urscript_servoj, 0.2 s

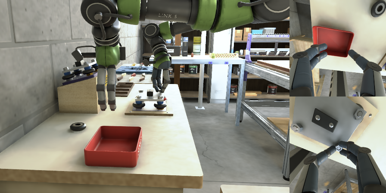R joints -9 32 44 29 -103 47, 577 -88 69, 1 0 -100, 78 -62 1, 6, tips 0 -12 144, 12 11 145, -12 11 145. L joints 25 18 76 40 -96 90, 559 368 131, 0 0 -100, 37 -93 0, 54, tips 0 36 145, 12 -35 146, -12 -35 146. Torso joints 829. Base. Camera 247 897 291, 37 -90 -24, -93 -38 0
servoj([-0.1607, 0.5570, 0.7725, 0.5036, -1.7994, 0.8244]) # right
rq_move(243) # right
set_thumb([0.000, -0.012, 0.144]) # right
set_index([0.012, 0.011, 0.145]) # right
set_middle([-0.012, 0.011, 0.145]) # right
servoj([0.4397, 0.3172, 1.3327, 0.7002, -1.6682, 1.5775]) # left
rq_move(147) # left
set_thumb([0.000, 0.036, 0.145]) # left
set_index([0.012, -0.035, 0.146]) # left
set_middle([-0.012, -0.035, 0.146]) # left
set_torso([0.829])
set_base([0.000, 0.000, 0.0000])

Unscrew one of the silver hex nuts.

servoj([-0.2200, 0.6850, 0.5449, 0.1918, -1.8956, 0.2896]) # right
rq_move(255) # right
set_thumb([0.000, 0.001, 0.138]) # right
set_index([0.012, 0.002, 0.142]) # right
set_middle([-0.012, 0.002, 0.142]) # right
rq_move(146) # left
set_index([0.012, -0.034, 0.147]) # left
set_middle([-0.012, -0.034, 0.147]) # left
set_base([0.000, 0.000, 0.0001])
